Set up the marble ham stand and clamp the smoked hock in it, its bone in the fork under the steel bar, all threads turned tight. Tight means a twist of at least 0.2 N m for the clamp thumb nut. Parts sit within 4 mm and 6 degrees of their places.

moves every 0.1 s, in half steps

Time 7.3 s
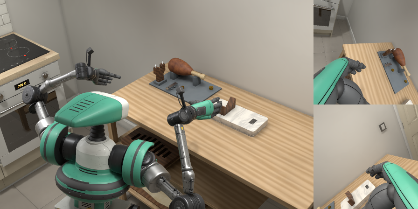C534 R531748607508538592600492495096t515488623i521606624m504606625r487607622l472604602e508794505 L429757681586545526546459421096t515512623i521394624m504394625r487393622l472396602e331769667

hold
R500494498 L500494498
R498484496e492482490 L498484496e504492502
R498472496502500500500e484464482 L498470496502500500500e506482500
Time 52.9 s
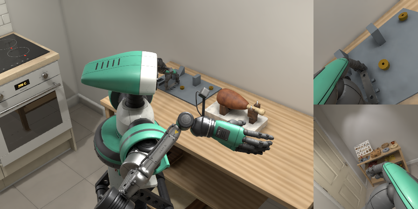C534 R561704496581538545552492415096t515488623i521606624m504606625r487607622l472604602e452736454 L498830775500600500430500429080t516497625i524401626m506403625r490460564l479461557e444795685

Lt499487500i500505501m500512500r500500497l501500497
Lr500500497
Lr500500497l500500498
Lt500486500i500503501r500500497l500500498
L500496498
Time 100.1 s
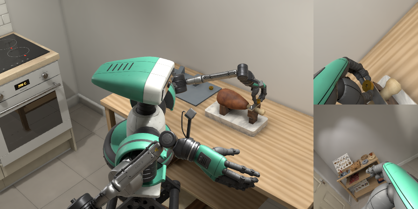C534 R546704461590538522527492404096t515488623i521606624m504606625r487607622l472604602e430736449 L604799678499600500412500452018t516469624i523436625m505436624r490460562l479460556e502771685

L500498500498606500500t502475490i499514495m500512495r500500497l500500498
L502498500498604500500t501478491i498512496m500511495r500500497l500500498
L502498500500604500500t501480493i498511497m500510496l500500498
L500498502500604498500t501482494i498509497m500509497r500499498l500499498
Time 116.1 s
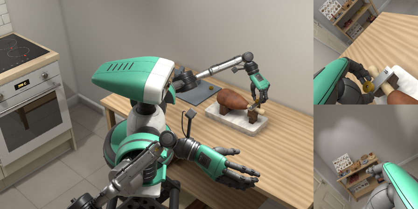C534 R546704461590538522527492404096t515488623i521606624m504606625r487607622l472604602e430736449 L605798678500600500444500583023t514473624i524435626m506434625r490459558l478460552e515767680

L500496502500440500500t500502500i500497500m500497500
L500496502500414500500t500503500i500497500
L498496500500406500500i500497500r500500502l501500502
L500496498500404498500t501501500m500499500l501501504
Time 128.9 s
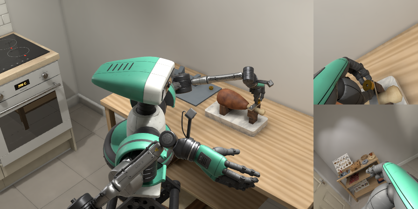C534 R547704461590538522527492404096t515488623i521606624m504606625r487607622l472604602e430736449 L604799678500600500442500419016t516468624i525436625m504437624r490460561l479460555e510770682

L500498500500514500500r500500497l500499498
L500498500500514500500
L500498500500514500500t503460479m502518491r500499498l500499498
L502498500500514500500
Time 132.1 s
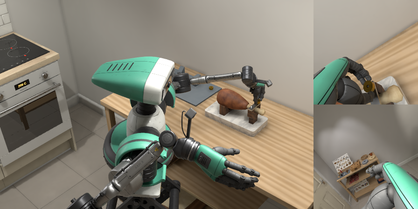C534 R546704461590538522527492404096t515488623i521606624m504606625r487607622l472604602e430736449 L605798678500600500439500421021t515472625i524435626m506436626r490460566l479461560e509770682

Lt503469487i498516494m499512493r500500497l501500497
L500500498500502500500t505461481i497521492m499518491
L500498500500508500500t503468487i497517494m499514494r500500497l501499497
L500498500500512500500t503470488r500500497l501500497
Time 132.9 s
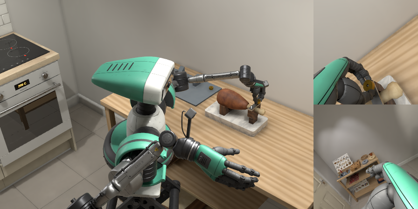C534 R546704461590538522527492404096t515488623i521606624m504606625r487607622l472604602e430736449 L604799678500600500429500430017t518469624i522435626m507437625r490460559l479461553e506769684

L502498498500514500500t502459478l500499498
L500498500500514500500
L500498500500516500500m498518491r499499499l500499499
L500498498500516500500
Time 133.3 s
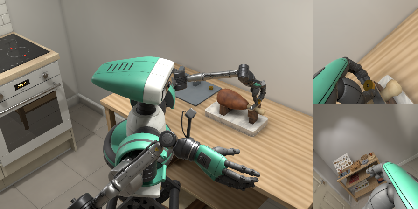C534 R546704461590538522527492404096t515488623i521606624m504606625r487607622l472604602e430736449 L605799678500600500422500438017t520469624i520435626m507438624r490459557l478459552e504767685

L500498498500514500500t498459478r500499499l500499499
L500498498500514500500
L500498498500514500500t497460479i500525490r500498499
L500498498500512498500t497474490i500516495m499510496r500499500
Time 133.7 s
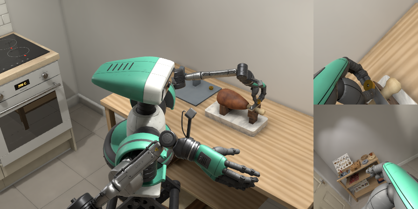C534 R547704461590538522527492404096t515488623i521606624m504606625r487607622l472604602e430736449 L604799678500600500416500446017t521469624i522435626m507438624r490457556l478458551e502766686

L500498498500502498500t499495499i500503499m500502499r500501500
L500498498500494500500t499501500i499499500m500499500
L502498500500490500500t499501500i499499500m501498500
L502498500500488500500t499502500i499499500m501498500
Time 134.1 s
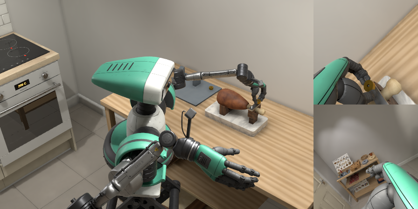C534 R546704461590538522527492404096t515488623i521606624m504606625r487607622l472604602e430736449 L605798678500600500418500443022t521471624i521433626m506436625r490459556l478458551e503766686

L500500498500488500500t499502500i499498500m501498500
L500500500500492500500t498506500i500495500m500495500r500500503l500501501
L500500500500496502500t496505500i501497500m500494500r500501504l501502505
L498500500500488502500t496503500i501500499r499499505l500501504
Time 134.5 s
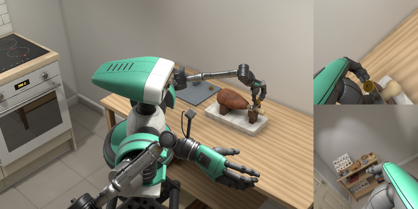C534 R546704461590538522527492404096t515488623i521606624m504606625r487607622l472604602e430736449 L605798677500600499422500437032t518477624i521429626m507430625r490459559l478460554e504767685

L498500500500466500500t497500500i503502499m500499500r500501505l500501503
L500500500500458500500t498499500i502501500r500501504l500500502
L502500500502474500500r500501503
Lr500500502l501500502
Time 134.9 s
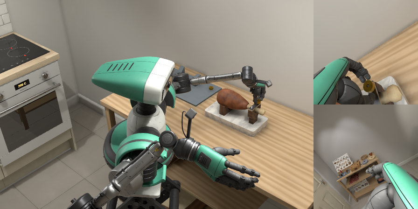C534 R547704460590538522527492404096t515488623i521606624m504606625r487607622l472604602e430736449 L605798677500600500438500422031t516476624i523430626m507430625r490460564l478460556e509770682

Lr500500502
Ll500500502
Ll500500502
L500498500
hold
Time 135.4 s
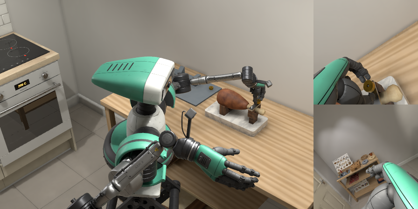C534 R547704461590538522527492404096t515488623i521606624m504606625r487607622l472604602e430736449 L605798678500600500438500422031t516476624i523430626m507430625r490460566l479460559e509770682

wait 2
L500498500500498500500t499495500i501505500m499504501
L502498498t499490500i501511500m499509501
L502500498500498500500t500496499i500503499m500502499
Lt502483495i498508497m500507497r500499498l500500499
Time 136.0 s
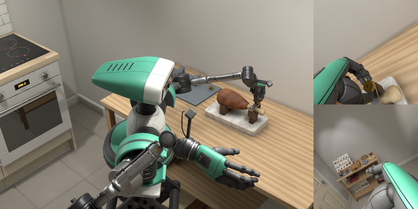C534 R546704461590538522527492404096t515488623i521606624m504606625r487607622l472604602e430736449 L605798677500600500439500421021t514472625i524436626m506435626r490460566l479460559e509771681

Lt504469487i497515494m500512493r500500497l500500497
Lt505462481i497520492m499517492r500500497l501500497
L500498500500506500500t505464482r500500497
L500498500500512500500t504470487i498517494m499514494r500500497l501499498
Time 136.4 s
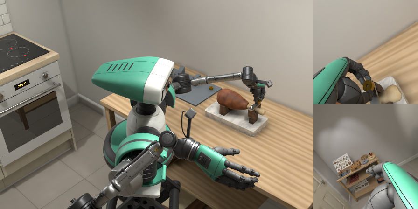C534 R546704461590538522527492404096t515488623i521606624m504606625r487607622l472604602e430736449 L605798677500600500438500422017t515468623i524436625m506436624r490460562l479460556e509770682

L500498502500514500500t504472488r500500497l500500498
L498498502500514500500m500513495r500500497l500500498
L498498500498514500500t503467485i496519493m500514494r500499497l500500498
L500498500500514500500t503463482i496521492m500516493l500499498
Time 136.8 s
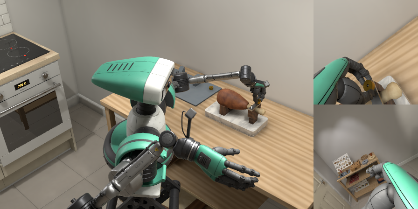C534 R546704461590538522527492404096t515488623i521606624m504606625r487607622l472604602e430736449 L605798678500600500430500429017t517468624i524435625m505437624r490460559l479460554e507769683

L500498500500514500500t503460478i496524490m500518491r500499498l500499498
L500498500500514500500
L500498500500514500500t501460479m500517492r499499499l500499499
L500498498500516500500r499499499l500499499
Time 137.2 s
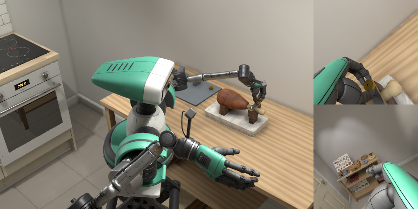C534 R546704461590538522527492404096t515488623i521606624m504606625r487607622l472604602e430736449 L604798678500600500423500436017t519468624i525435625m506437624r490459557l478459552e505768685

L500498498498516500500
L502498498498514500500
L502498498500514500500
L500498498500514498500t498468486i497518494m500512495r500499500
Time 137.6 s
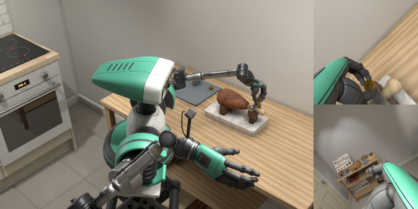C534 R546704461590538522527491404096t515488623i521606624m504606625r487607622l472604602e430736449 L604798678499600500417500444017t521469624i525435625m506438624r490458556l478458551e503767686

L500498498500506498500t498489496i499506498m500504498e494490506
L502498498500498500500t499500500i500499500m500499500r500501500e502494502
L502498498498492500500t499501500m500498500r500501500
L500498498498488500500t499502500i500499500m500498500
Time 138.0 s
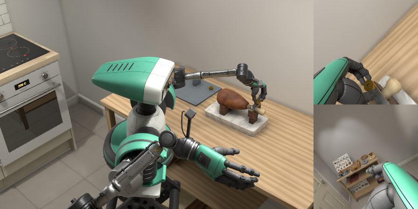C534 R546704461590538522527492404096t515488623i521606624m504606625r487607622l472604602e430736449 L605798678500600500417500444021t521471624i525433626m506436625r490458556l478458551e503766686

L500500500500488500500t499502500i500498500m500498500
L500500500500490500500t499506500i500495500m500495500r500500501l500501501
Lt497505500i499496500m500494500r500502503
L500500500500492500500t496503500i499500500r500501506l501502505
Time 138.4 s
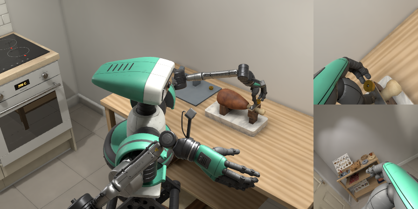C534 R546704460590538522527492404096t515488623i521606624m504606625r487607622l472604602e430736449 L605798678500600500422500438030t519476624i524429626m506431625r490459557l478459552e504767686

L500500500500474500500m500499501l501501503
L500500500500456500500r500500503l501501505
L500500498500468500500t499500500r500500502l500501504
L500500498502488502500r500500502l500501504
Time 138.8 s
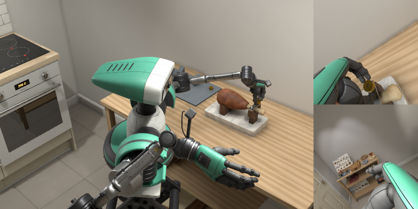C534 R547704460590538522527492404096t515488623i521606624m504606625r487607622l472604602e430736449 L605798677501600499437500422031t516476624i524431626m506430626r490460563l479461557e508770683

Lr500500502l500500502
L500498500500500500500r500500502
Lt499498501i500503500m501503500r500500502
L502500500t499496501i500506500m501506500
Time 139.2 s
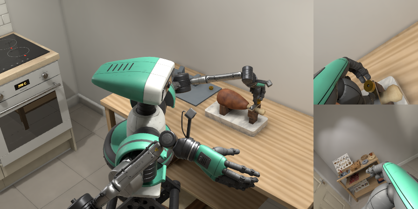C534 R546704461590538522527492404096t515488623i521606624m504606625r487607622l472604602e430736449 L605798678500600500438500421031t516476624i524431626m506430626r490460565l478461559e509770682

L502502498500498500500t500495500
Lt500498500i500501500m500501500
L500500500t501492498i499504499m499503499r500500499l501500499
Lt501485496i499507498m499507497r500500497l501500497
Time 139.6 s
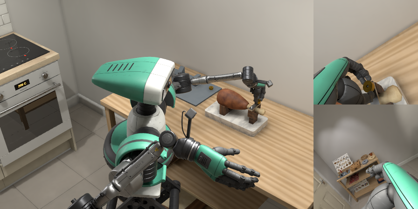C534 R547704461590538522527492404096t515488623i521606624m504606625r487607622l472604602e430736449 L605798677500600500439500421021t515471624i524435626m506435625r490460565l479461559e509770682

Lt502479493i499511497m499510496
L498500502500502500500r500500497l501500497
L498498502i498511496m500510496r500500497
L498498502500502500500t501482494l500500498
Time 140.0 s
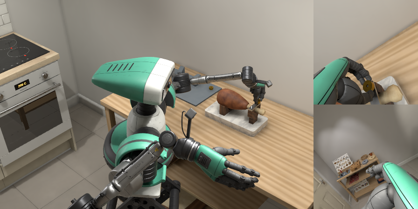C534 R546704461590538522527492404096t515488623i521606624m504606625r487607622l472604602e430736449 L605798678500600500438500421018t515470624i524436625m506436625r490460561l479461555e509770682

Lt501487496i499508498m500507498
L498498500500502500500t500495499i500502500m500502500r500500501l500500501
Lt500500499i500499500m500499500
L500498500500502500500t500501500i500499500m500498500
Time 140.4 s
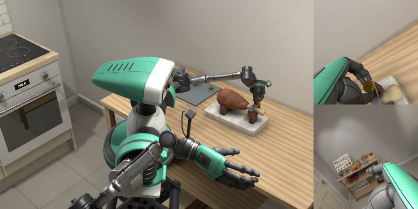C534 R546704461590538522527492404096t515488623i521606624m504606625r487607622l472604602e430736449 L604798678500600500437500422021t515471624i524435626m506435626r490460562l479461556e508770683

Lt500501500i500498500
L500500500500502500500t500502500i500498500m500498500
Lt500503500i500497500m500497500
hold
Li500498500r500500502l500500502
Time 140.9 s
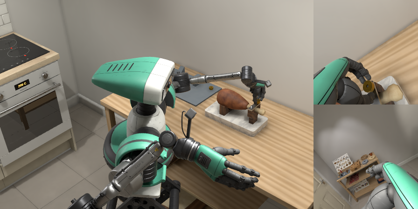C534 R546704461590538522527492404096t515488623i521606624m504606625r487607622l472604602e430736449 L605798678500600500436500423028t515475624i524432626m506432626r490460562l479461556e508770683

Lm500499500
Lt500501500r500500502
Lr500500502l500500502
L500498498i499500500e504524488
Le508548474
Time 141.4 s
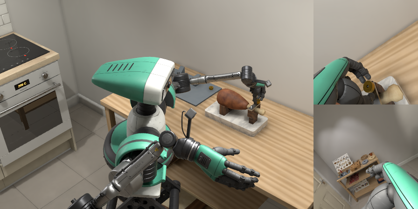C534 R546704461590538522527492404096t515488623i521606624m504606625r487607622l472604602e430736449 L605798678500600500436500423030t515475624i524431626m506431626r490460565l479461559e509771682

Le512558464
Le513562456
Le515560450
Le517556444
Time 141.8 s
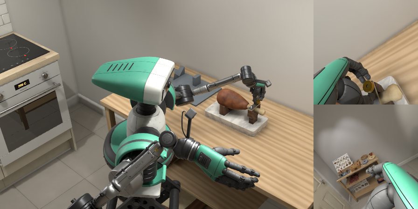C534 R546704461590538522527492404096t515488623i521606624m504606625r487607622l472604602e430736449 L605798678500600500436500423030t515476624i523431626m506431626r490460566l479461559e511784672

L500500500e519550440
L500502500e521546436
Le523540434
Le525534430
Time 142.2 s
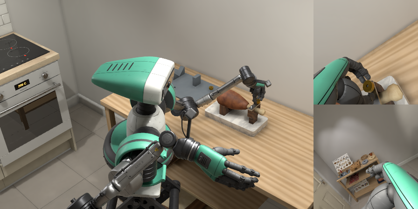C534 R546704461590538522527492404096t515488623i521606624m504606625r487607622l472604602e430736449 L605798678500600500436500423030t515476624i523431626m506431626r490460566l479461559e516795659

L500500500e521524440
Le512512468
hold
hold
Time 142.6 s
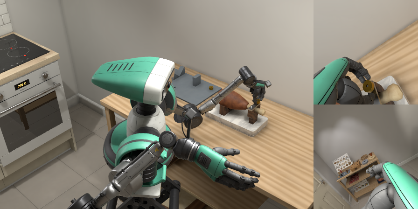C534 R547704460590538522527492404096t515488623i521606624m504606625r487607622l472604602e430736449 L605798678500600500436500423030t515476624i523431626m506431626r490460566l479461559e519798650

L500496500
L500478498
L498458502t500503501i500497500m500497500
L488444518500498500500t500507501i500493500m500493500
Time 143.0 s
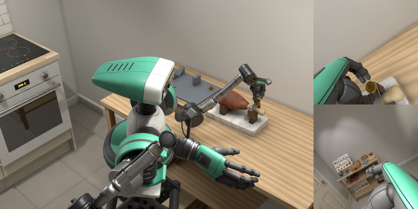C534 R547704461590538522527492404096t515488623i521606624m504606625r487607622l472604602e430736449 L604794678500600500436500423031t515476624i523430626m506430626r490460566l479461559e521796651

L477442540500496500500t500506500
L463460565500492500500
L453482583498488502500
L449494589500486500500
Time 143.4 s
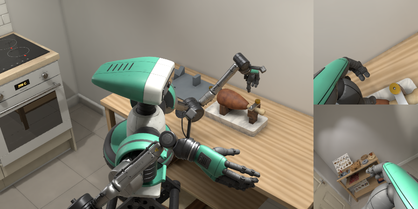C534 R547704460590538522527492404096t515488623i521606624m504606625r487607622l472604602e430736449 L597785691500600500441500419043t515482624i523424626m506424626r490460566l479461559e520792657

L447498589500486500500
L447498591500488500500
L449498591500488500500
L449502589502486500500
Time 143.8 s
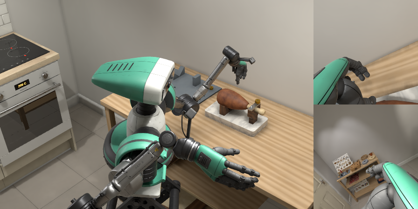C534 R546704461590538522527492404096t515488623i521606624m504606625r487607622l472604602e430736449 L586785711500600499449499414043t515482624i523424626m506424626r490460566l479461559e515791664

L449504589502486500500
L449512589500488502500
L449520587500488500500
L449530585502488500500
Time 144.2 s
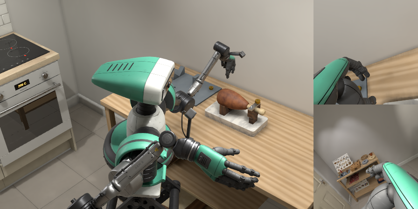C534 R546704461590538522527492404096t515488623i521606624m504606625r487607622l472604602e430736449 L575788730500600499458499409043t515482624i523424626m506424626r490460566l479461559e510790669

L453540581502488500500
L455548577502488500500
L457556573502488500500
L461566569502490502500
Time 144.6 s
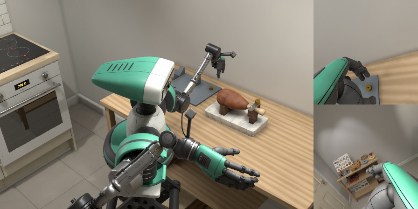C534 R546704461590538522527492404096t515488623i521606624m504606625r487607622l472604602e430736449 L565798748501600499466500406043t515482624i523424626m506424626r490460566l479461559e505790672

L465572564500490502500
L467570558502492500500
L471564552502492500500
L479552540502494500500
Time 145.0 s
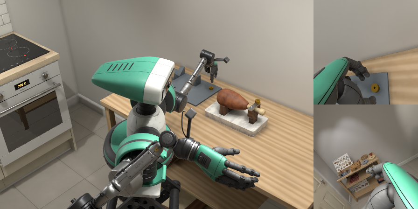C534 R546704461590538522527492404096t515488623i521606624m504606625r487607622l472604602e430736449 L557813761500600499472499404043t515482624i523424626m506424626r490460566l479461559e502790673

L486536526502496500500
L492520512
hold
hold
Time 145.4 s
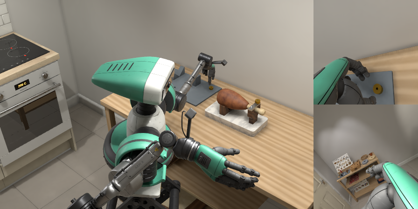C534 R546704461590538522527492404096t515488623i521606624m504606625r487607622l472604602e430736449 L555818765500600500474500403043t515482624i523424626m506424626r490460566l479461559e501790674

hold
L502516502
L504534502
L504544502
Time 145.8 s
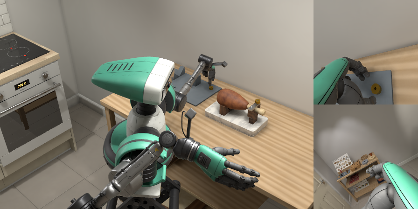C534 R546704461590538522527492404096t515488623i521606624m504606625r487607622l472604602e430736449 L556822765500600500474500403043t515482624i523424626m506424626r490460566l479461559e501790674

L502546502
L500538500
L498528498
L498514500
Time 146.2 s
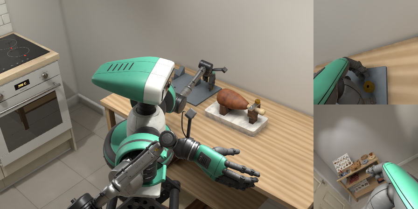C534 R546704461590538522527492404096t515488623i521606624m504606625r487607622l472604602e430736449 L556830765500600500474500403043t515482624i523424626m506424626r490460566l479461559e501792672

L500504500
hold
hold
Lt500493500i500506500m500506500
Lt500488500i500512500m500512500
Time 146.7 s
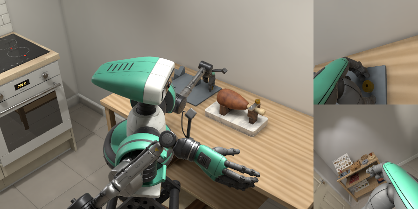C534 R546704461590538522527492404096t515488623i521606624m504606625r487607622l472604602e430736449 L556831765500600500474500403041t515481624i523425626m506425626r490460566l479461559e501792672

Lt500491500i500510500m500509500
Lt501488498i500506499m500506498r500499499l500500499
Lt500499500i500503500m500503500r500499500l501500500
Lt500496499i500505499m500504499
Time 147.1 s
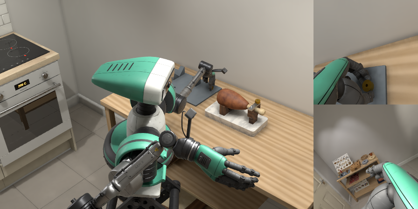C534 R546704461590538522527492404096t515488623i521606624m504606625r487607622l472604602e430736449 L556831765500600500474500403022t515471624i524434626m506435625r490459565l479461559e501792672

Lt501484495i499511497m500509497r500500498l500500498
Lt503471489i498515495m500513494r500500497l500500497
Lt503473489
Lt503475490r500500497l501499498
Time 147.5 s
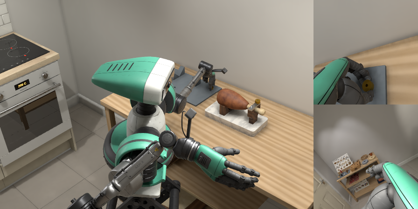C534 R546704461590538522527492404096t515488623i521606624m504606625r487607622l472604602e430736449 L556831765500600500474500403018t515469623i524436625m507437625r490460563l479461556e501792672

Lt503477492m499512496r500500497l501499498
Lt502480493i498512496m499510496l500500498
Lt502482495i498511497m499509497r500500497l500500498
L500488500t502486496i498509497m500507497l500500498
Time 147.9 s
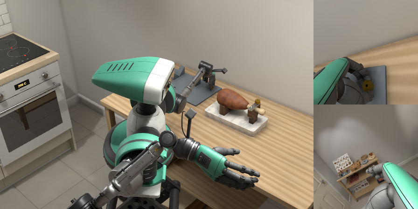C534 R546704461590538522527492404096t515488623i521606624m504606625r487607622l472604602e430736449 L556830765500600500474500403018t515470624i524436625m506437625r491460559l479460554e501792672

L502466498t502487497i498508498m500506498r499499497l500499498
L506444484t501489497i499507498m500505498l500499498
L514430464500502500500t501489497i499506498
L519422450500506500500r500499499l500499499
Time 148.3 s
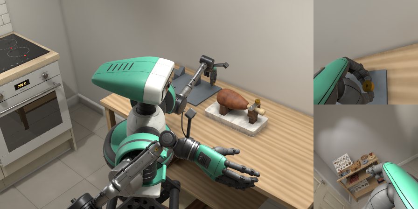C534 R546704461590538522527492404096t515488623i521606624m504606625r487607622l472604602e430736449 L558818760500600501473501404019t515471624i524436625m506437625r490459557l478459552e501792672

L523418444498506500500
L525418442498506500500t501488497i499507498r500498499
L525418440498506500500t501487496
L525422436498506500500i499508498m500506498e512492502
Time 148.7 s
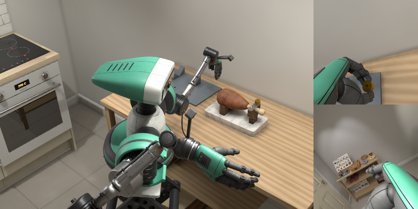C534 R547704461590538522527492404096t515488623i521606624m504606625r487607622l472604602e430736449 L563800747500600500469500405019t515471624i524436625m506437625r490457556l478458551e503793670

L529428430498506500500
L531440422500508500500t501486496i498508498
L535452414498508500500
L539466409498508500500
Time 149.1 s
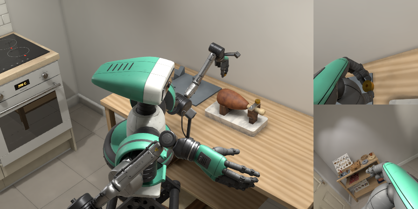C534 R546704461590538522527492404096t515488623i521606624m504606625r487607622l472604602e430736449 L570788729500600500464501407019t515471624i524436626m506437625r490457556l478458551e507792669

L539480405498510502500
L539492403498510500500
L541500403498508500500
L541504403498508500500t501487497
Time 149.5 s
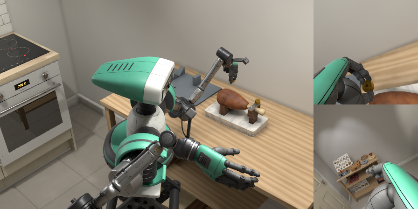C534 R546704461590538522527492404096t515488623i521606624m504606625r487607622l472604602e430736449 L578786708500600500458500409019t515471624i524436626m506437625r490457556l478458551e510795663

L541506403500510500500
L539510403500510500500
L539514403498510500500
L537516407498508500500t501489497i499507498m500505498
